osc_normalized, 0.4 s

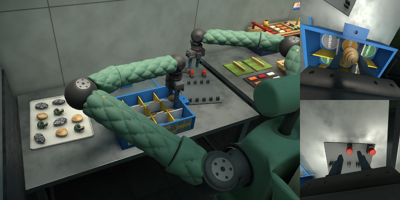R 882 -185 91, 0 0 -100, 0 -100 0, 44. L 607 112 114, 0 -1 -100, -100 -2 0, 47. Base. Camera -316 689 929, 71 -34 -61, -41 -91 4

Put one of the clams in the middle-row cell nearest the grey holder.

[0.001, -0.001, -0.002, 0.000, 0.000, 0.000, 0.20, 0.004, 0.021, -0.415, 0.012, -0.005, 0.000, 0.21, 0.000, 0.000, 0.000]
